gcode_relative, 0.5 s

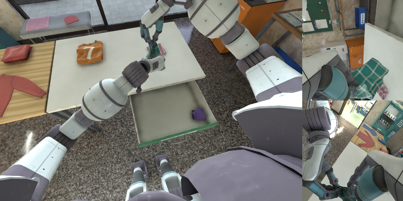R 629 -159 1105, 1 0 -100, 0 100 0, 0, tips 22 50 153, 29 66 156, 5 62 154. L 598 -149 1016, 88 0 -47, 0 100 0, 0, tips 19 -48 153, 30 -61 155, 5 -61 154. Base. Head -15 64. Camera 108 -16 1512, 42 -11 -90, -26 -97 0

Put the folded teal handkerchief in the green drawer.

T1 G91 G1 X-1.6 Y-1.5 Z0.1
T2 G91 G1 X-5.4 Y-0.8 Z1.3 A-0.2 B1.0 C0.0 S0.2
